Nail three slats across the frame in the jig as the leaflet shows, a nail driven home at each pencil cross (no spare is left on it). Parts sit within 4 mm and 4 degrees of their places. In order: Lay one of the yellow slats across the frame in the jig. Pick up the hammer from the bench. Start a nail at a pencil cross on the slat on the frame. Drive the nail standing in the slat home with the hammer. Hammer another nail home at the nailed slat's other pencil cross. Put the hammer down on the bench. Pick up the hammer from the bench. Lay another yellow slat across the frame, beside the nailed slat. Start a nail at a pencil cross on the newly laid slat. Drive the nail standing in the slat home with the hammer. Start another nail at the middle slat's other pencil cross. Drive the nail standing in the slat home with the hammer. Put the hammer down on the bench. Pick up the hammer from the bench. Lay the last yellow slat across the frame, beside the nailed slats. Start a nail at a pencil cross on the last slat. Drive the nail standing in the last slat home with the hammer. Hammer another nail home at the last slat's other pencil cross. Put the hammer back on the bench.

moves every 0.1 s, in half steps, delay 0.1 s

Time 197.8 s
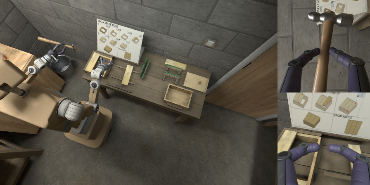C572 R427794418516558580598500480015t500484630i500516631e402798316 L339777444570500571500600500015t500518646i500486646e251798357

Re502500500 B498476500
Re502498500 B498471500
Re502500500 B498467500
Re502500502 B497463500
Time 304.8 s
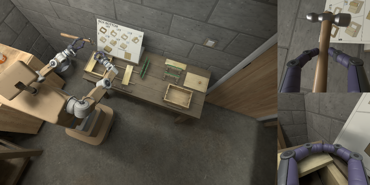C572 R392825459435505576576500565000t500492630i500504630e425786360 L375780460577482561522598501015t500516646i500484646e276808386

hold
L498494498
hold
hold
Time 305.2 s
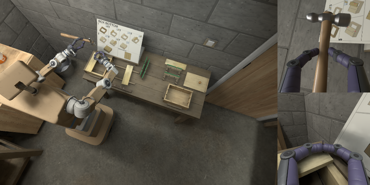C572 R392825459435504576576500565000t500492630i500504630e425786360 L374780460577482561522598501015t500516646i500484646e276809386

L498490498501500496500
R499492494502500500500 L501484496501500494500
hold
R497492495
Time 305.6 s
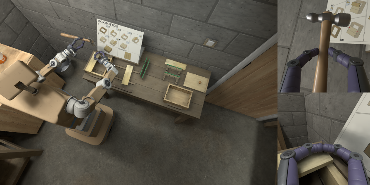C572 R392825459435504575576500566000t500492630i500504630e425785360 L375779460577480561524597501015t500516646i500484646e276809386

L498494498
hold
L498518500501500504500
L495632503507500532500
